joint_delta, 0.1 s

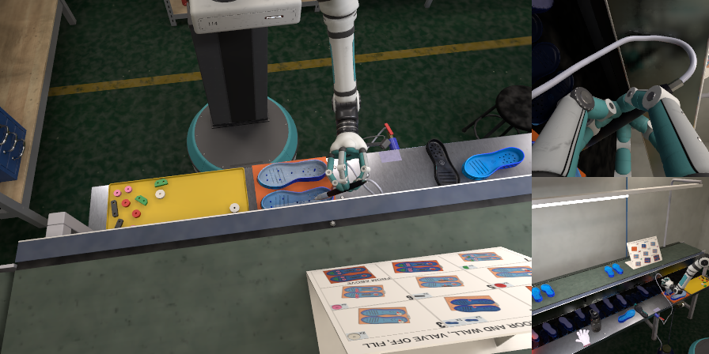R joints -38 59 102 52 -68 53, 693 256 183, 97 -17 -17, -10 -92 38, 16, tips 0 -10 139, 11 -9 141, 9 17 143, -8 18 144, -11 -9 141. Torso joints 764. Base. Camera 1037 -18 1035, -43 6 -90, 15 99 0

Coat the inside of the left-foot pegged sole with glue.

R535491542458488458485t500509494i491526488m497468478r499466479l509520490 B500500500
